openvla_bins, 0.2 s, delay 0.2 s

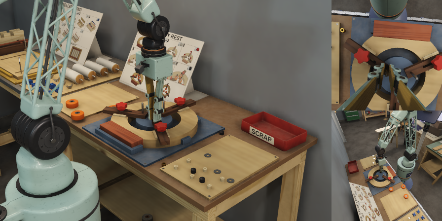R -41 15 1714, 1 90 43, -63 -33 71, 14. Camera 827, -1 -90 -43

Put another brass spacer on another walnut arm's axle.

128 128 128 128 128 128 43
